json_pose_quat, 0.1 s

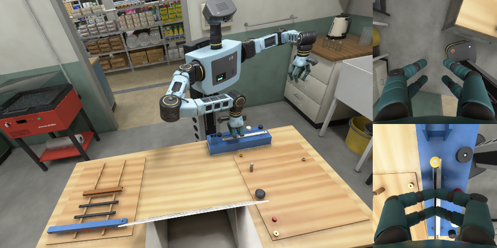R 348 -163 94, 0 0 -100, -86 50 0, 0, tips 19 -5 109, 19 6 109, -19 6 108, -19 -5 108. L 362 341 234, 0 0 -100, -26 -96 0, 29, tips 19 23 131, 19 -23 131, -19 -22 131, -19 22 131. Base. Camera 869 -738 770, -70 40 -60, 58 80 -14
{"right": {"position": [0.348, -0.163, 0.094], "rotation": [0.001, 0.499, -0.867, 0.002], "gripper": 0.000, "thumb": [0.019, -0.005, 0.109], "index": [0.019, 0.006, 0.109], "middle": [-0.019, 0.006, 0.108], "ring": [-0.019, -0.005, 0.108]}, "left": {"position": [0.362, 0.341, 0.234], "rotation": [0.001, 0.991, -0.132, 0.000], "gripper": 0.029, "thumb": [0.019, 0.023, 0.131], "index": [0.019, -0.023, 0.131], "middle": [-0.019, -0.022, 0.131], "ring": [-0.019, 0.022, 0.131]}, "base": [0.000, 0.000, 0.000]}

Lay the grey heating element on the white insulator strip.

{"right": {"position": [0.349, -0.152, 0.084], "rotation": [-0.004, 0.509, -0.861, -0.002], "thumb": [0.019, 0.003, 0.103], "index": [0.019, -0.005, 0.100], "middle": [-0.019, -0.005, 0.100], "ring": [-0.019, 0.005, 0.100]}, "left": {"position": [0.362, 0.340, 0.234], "middle": [-0.019, -0.023, 0.131]}}
